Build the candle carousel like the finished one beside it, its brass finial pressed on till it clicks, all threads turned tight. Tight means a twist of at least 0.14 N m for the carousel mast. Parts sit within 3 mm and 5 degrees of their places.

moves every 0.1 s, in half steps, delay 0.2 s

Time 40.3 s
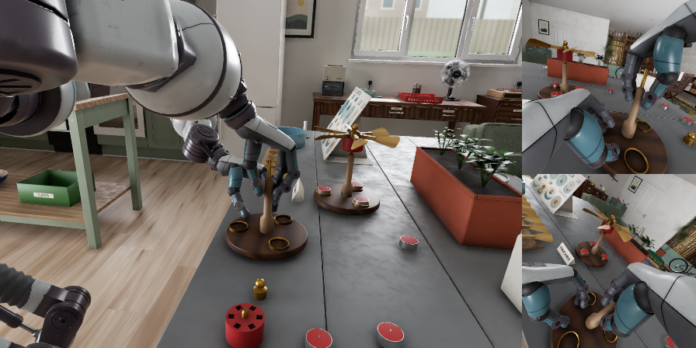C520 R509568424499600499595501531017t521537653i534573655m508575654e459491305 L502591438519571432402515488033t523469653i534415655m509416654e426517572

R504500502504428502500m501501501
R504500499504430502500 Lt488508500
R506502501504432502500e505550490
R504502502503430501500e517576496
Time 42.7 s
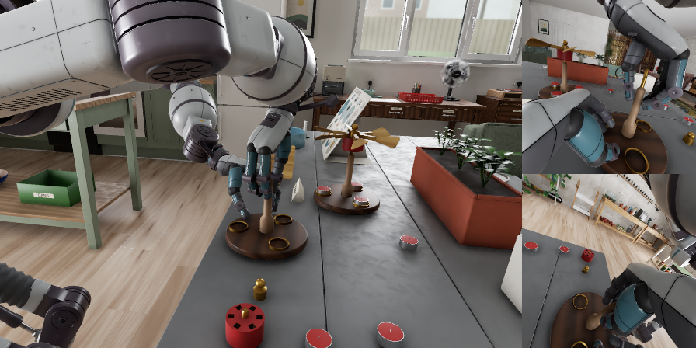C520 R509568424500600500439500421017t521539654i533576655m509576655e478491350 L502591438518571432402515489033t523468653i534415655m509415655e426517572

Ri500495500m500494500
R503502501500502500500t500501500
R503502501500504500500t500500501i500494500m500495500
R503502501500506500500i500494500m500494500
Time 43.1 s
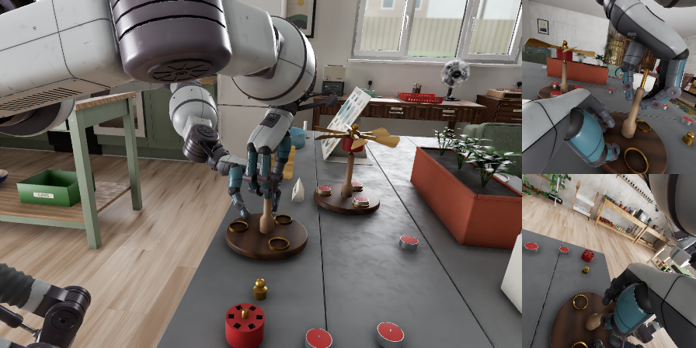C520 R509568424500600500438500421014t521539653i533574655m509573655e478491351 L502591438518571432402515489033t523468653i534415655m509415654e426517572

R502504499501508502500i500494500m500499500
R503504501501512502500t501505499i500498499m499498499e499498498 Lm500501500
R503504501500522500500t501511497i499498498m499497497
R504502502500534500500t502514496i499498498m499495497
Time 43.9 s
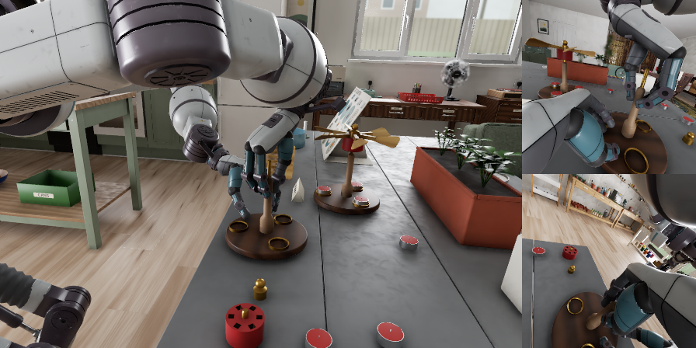C520 R509568424500600500418500443008t521541653i534570655m509569654e478492349 L502591438518571432402515489033t523468653i534415655m509415654e426517572

R503502501503626501500t502512497i499495499e470502403
R503500501503626501500e458492391
R503500501503626501500e447478389
R502502499503626501500i499494498e438472390
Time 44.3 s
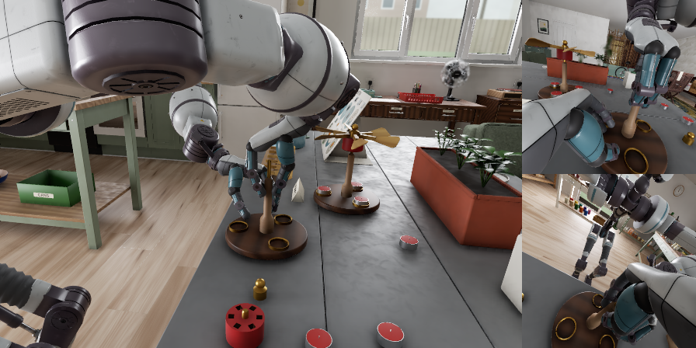C520 R509568424500600499406501534007t520541653i534569654m509569654e475493335 L502591438518571432402515489033t523468653i534415655m509415654e426517572

R502502499504624499500e431456402
R503502501503620498500e428436423
R503500501503598498500
R503500501503570498500e454434480
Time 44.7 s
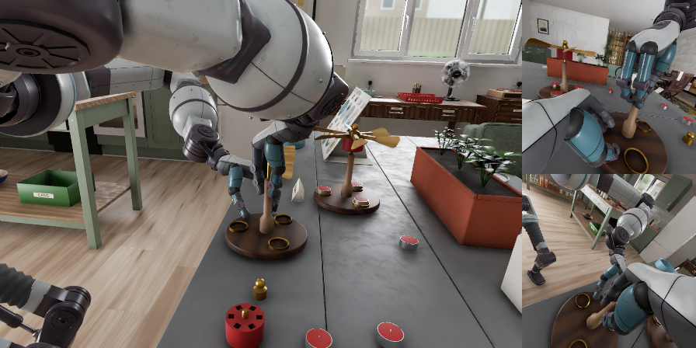C520 R509568424499600499466501594007t520541653i534569655m509569654e464486315 L502591438518571432402515489033t523468653i534415655m509415654e426517572

R503502501503552498500 Lm500502500
R503502501502546499500
R503502501500546500500
R503502501499544498500t504512497i498495498e474434526
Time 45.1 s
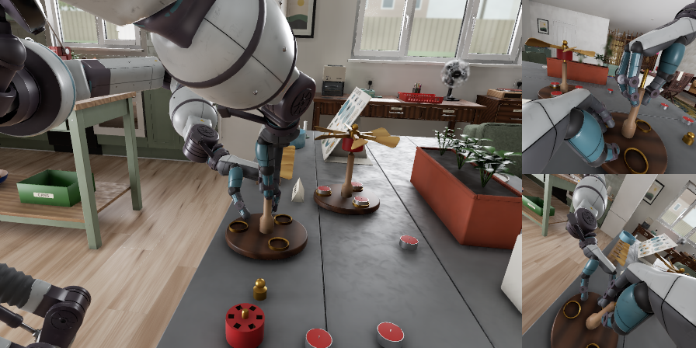C520 R509568424499600500514500599007t520541653i534569655m509569654e454473310 L502591438518571432402515489033t523468653i534415655m509415655e426517572

R503502501499542498500e480462510
R503502501500542500500e488492493
R503502501500542500500e493502490
R503502501500542500500e496500493
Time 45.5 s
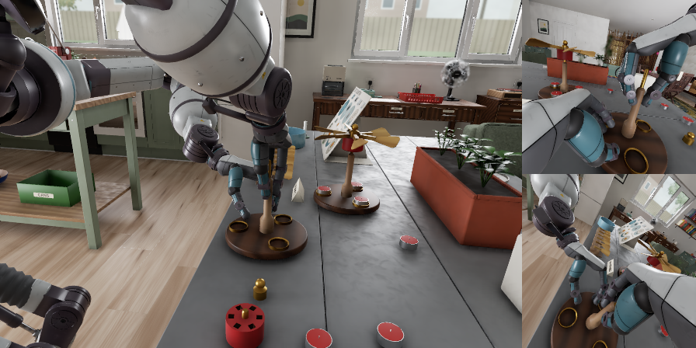C520 R509568424499600500540500592007t521541653i534569655m509569654e449462313 L502591438518571432402515489032t523468653i534415655m509416655e426517572

R503502501500540500500e499498498 Lm499501500
R503502501500542500500e503504501
R503502501499550498500e512526492
R503502501499560498500e522548486
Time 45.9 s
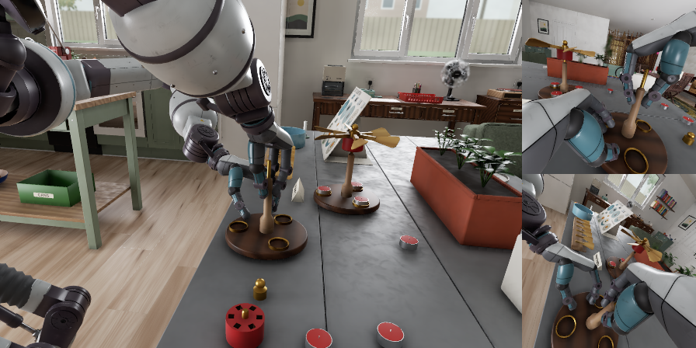C520 R509568424499600500567500574007t521541653i534570655m509569654e448462312 L502591438518571432402515489032t523468653i534415655m509416655e426517572

R506502501500566500500e533562488 Lt488508500
R506502501500570500500e542566502
R504502499498582501500e549554528 Lm500501499
R504502499497594499500
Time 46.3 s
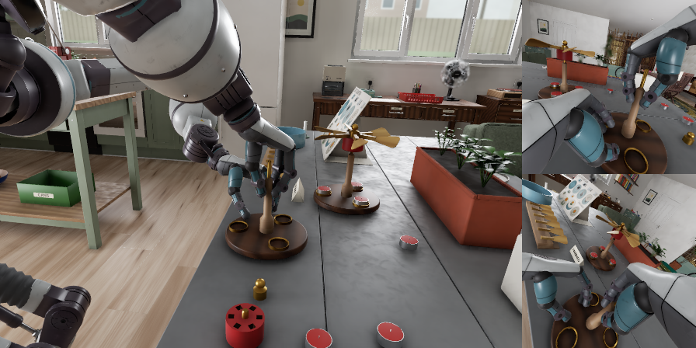C520 R509568424499600501591500541007t521541653i534570655m509569654e452470309 L502591438518571432402515489032t522468653i534415655m509416655e426517572

R504502502497606499500e551484600
R504502502497618499500e550470625
R504502499498624501500e547476634
R504502499497626502500
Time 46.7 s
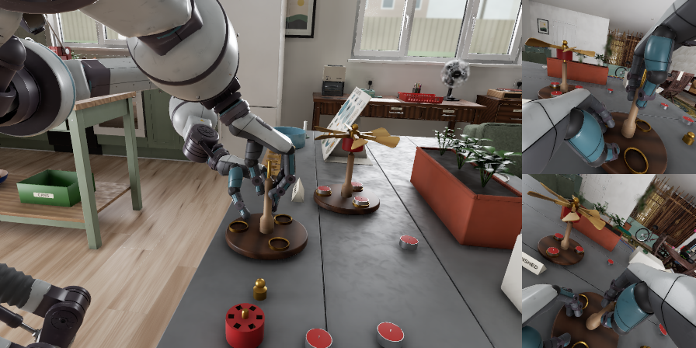C520 R509568424500600502597501476007t521541653i533570655m509568654e461475319 L501591438518571432402514489032t523468653i534415655m509416654e426517572

R503502501495628503500e540504617 Lm500500501
R503502501495628503500e530502609
R503502501497596502500e515494578
R503502501497548502500
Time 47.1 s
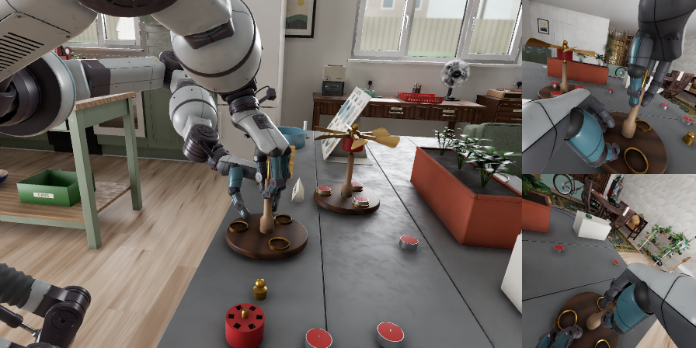C520 R509568424501600502543501410007t521541653i533569654m509568654e470473343 L502591438518571432402515489032t523468653i534415655m509416654e426517572

Lm499499501
hold
hold
R503502498499490503500t502509498i499496499m500498499
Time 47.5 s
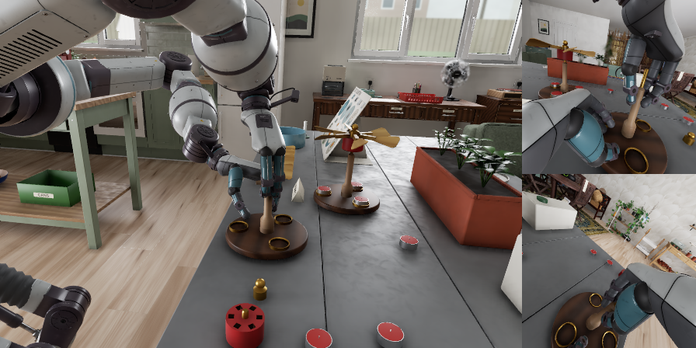C520 R509568424501600500513500401007t521541653i533569654m509568654e472472352 L502591438519571432402515489032t523468653i534415655m509416654e426517572

R503502498499474503500t501503500i500499500m500499500
R504502499499438503500t500499500i500501500m500501500 Lm500498501
R503502501501404502500e485506426
R502504499501384502500t500499500i500501500m500502500e484530391
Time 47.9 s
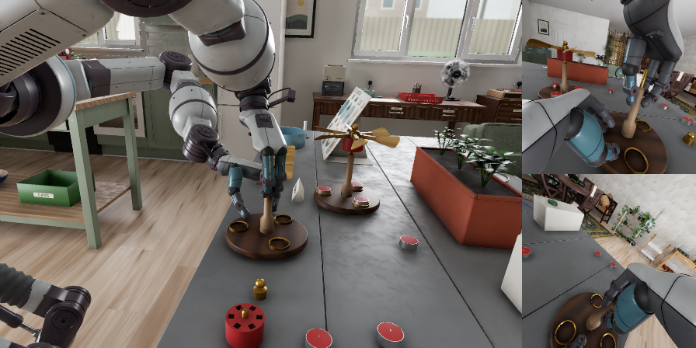C520 R509568424500600500524500403009t521540654i533570655m509568655e471472351 L502591438519571432402515489032t523468653i534415655m509416654e426517572

R502504499500380500500i500501500e483556371
R504504499500380500500t500497500i500504500m500504500
R503502501503382501500t500497499e456544366
R502502499503386501500 Lt487509501
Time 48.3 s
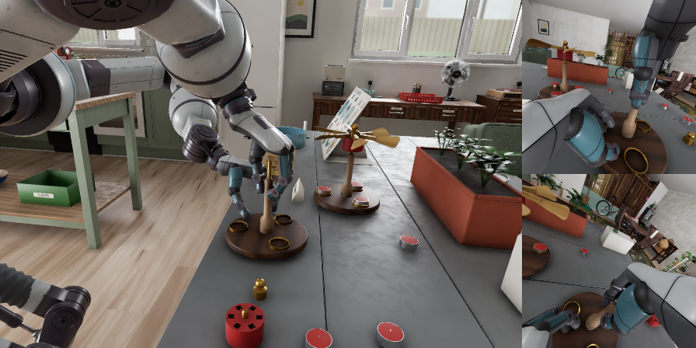C520 R509568424500600499586500449012t521538654i534571655m509571655e468477333 L502591438519571432402515489032t523468653i534415655m509416654e426517572

R501502497503392501500t500500499i500502500m500502500e447540386 Lm500497501
R502504499503404501500t500502500m500503500
R503502501504414502500t500503500i500501500e461528430 Lt487510500
R503504501504420502500t500503500
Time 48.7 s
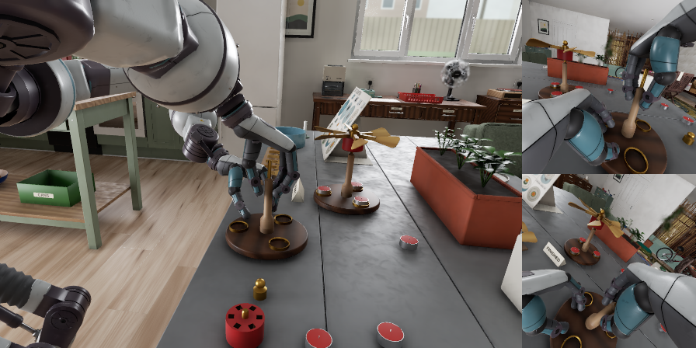C520 R509568424500600499597500524018t521536653i534575655m509574655e460485310 L501591438518571432402515489032t523467654i534415655m509415655e426517572

R504502499502426503500
R503504498502430503500e488524474 Lt487511499m500499500
R504502499504432502500
R506502501504434502500e507568481
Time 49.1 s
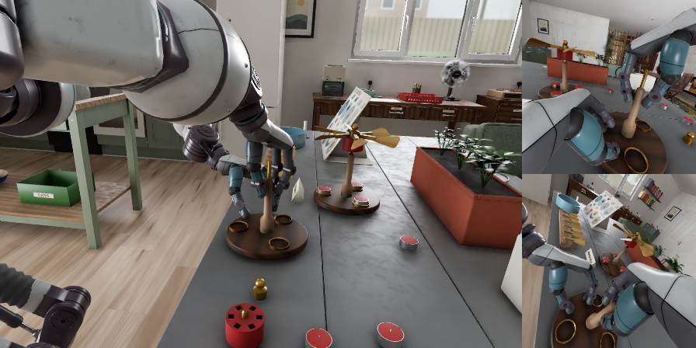C520 R509568424500600499571501571017t521539653i534576655m509577655e454490299 L501591438518571432402514489032t523467654i534415655m509414655e426517572

R506502501501432502500e520598490 Lt487511500m499500501
R504506499499430503500
R502506499501428504500
R501502502502422503500
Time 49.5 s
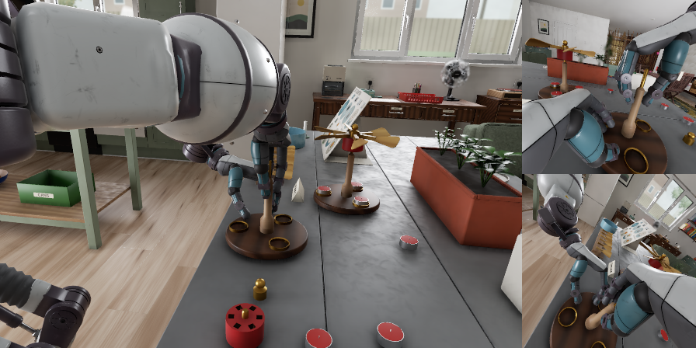C520 R509568424501600500531500595017t521539653i534576655m509577655e455502296 L502591438519571432402515489033t523469653i534415655m509415654e426517572

R501502502502414503500e539540546 Lt487510500
R502502503499408503500 Le502520499
R502502503499396503500
R499506503498386504500e563526600 Lt488509500
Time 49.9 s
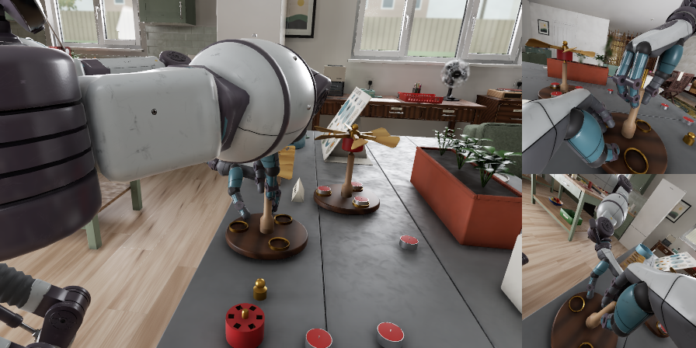C520 R509568424501600501476499597017t521539653i534576655m509577655e461513301 L502591438519571432402515489033t522469653i534415655m509415655e426517572

R502502503498380504500e560506611 Lm500501500
R502500503497380502500e554482615
R499502503497380502500e546484611
R501498502497380502500e535460606 Lt488509501
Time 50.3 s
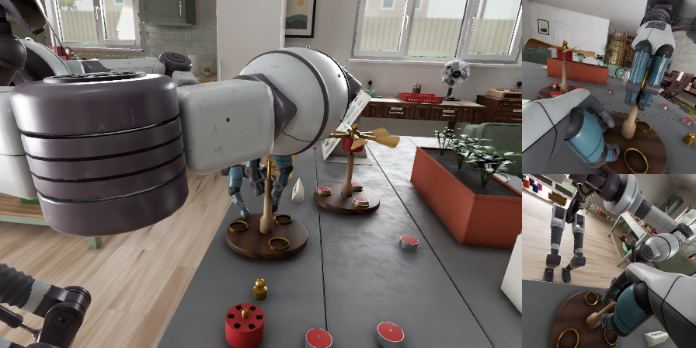C520 R509568424500600501414500552017t521539653i534576655m509577655e472517319 L502591438519571432402515489034t522469653i534415655m509415655e426518572

R499502503497380502500e524418603 Lm500501499
R502498503496380501500e507372598 Lt488508500
R501498502497380499500e498378585 Lt488508500
R502498499497390499500e492408560
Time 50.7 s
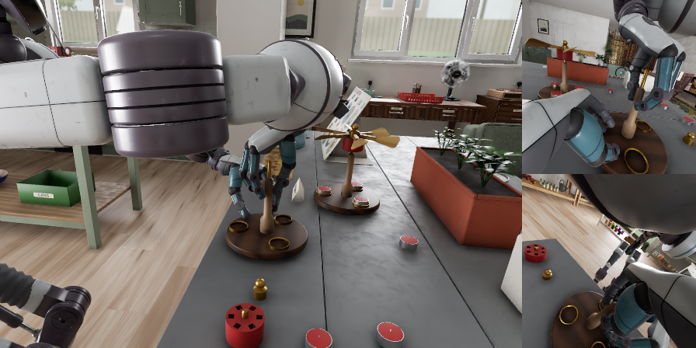C520 R509569424500600502402500482017t521539653i534576655m509577655e479509339 L502591438518571432402515489033t522469653i534415655m509415655e426518572

R502500499496432501500 Lm500501500
R502502499496474501500
R503502501498496501500 Lt487509500
Rt501501500
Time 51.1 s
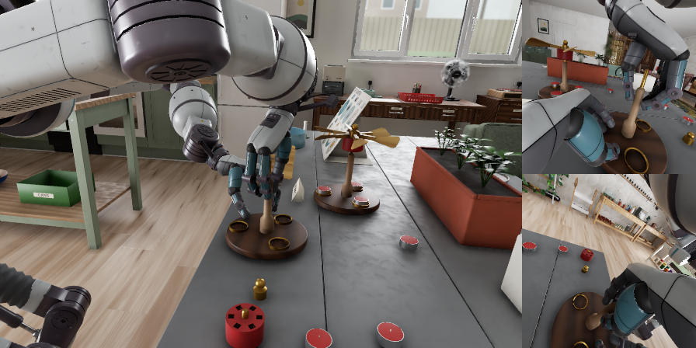C520 R509568424500600500437500422017t521539653i534576655m509577655e478491350 L501591438518571432402514489032t523468653i534415655m509415654e426518572

Rt501500500i500499500m500499500
R502502499i500496500m500496500
Ri500495500m500495500 Lt487509500
R502502499500504500500i500494500m500494500
R503502501500506500500i500494500m500494500 Lm500500501
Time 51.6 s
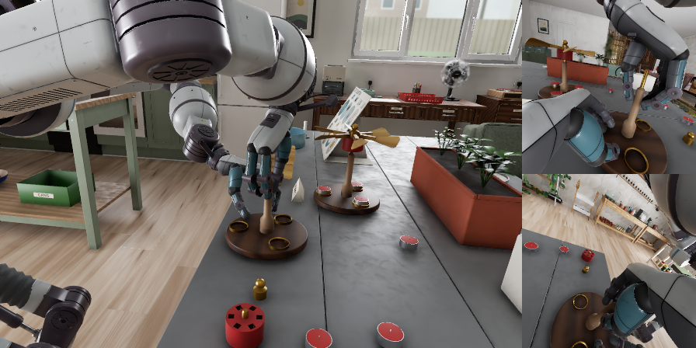C520 R509568424500600500438500421016t522539653i534575655m509575655e478491351 L502591438518571432402514489032t523468653i534415655m509416654e426518572

R503502501500508500500i500494500m500494500
R503502501500510500500i500499500m500497500
R503504501501520502500t500505499i499497498m500498498e500498500
R503504501501530502500t501510498i499496498m500497497
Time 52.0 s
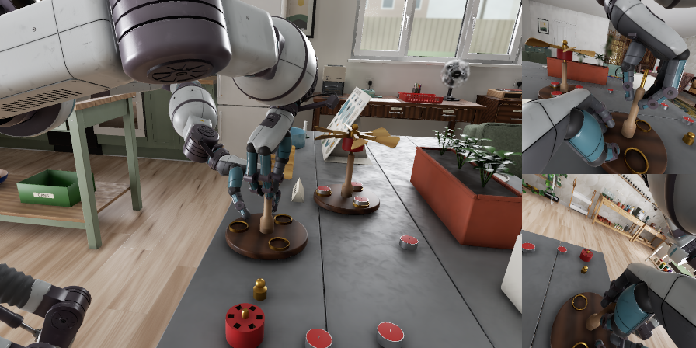C520 R509568424500600500436500423010t521538653i534569655m509569655e478491351 L502591438518571432402514489032t523468653i534415655m509416654e426518572

R503504501500558500500t501513497i499494498m499495497 Lm499500500
R503502501500592500500e495512463 Lt487509500
R503502501501616502500t502510497e489510443
R503502501501626502500t502511497m500495498e479504420
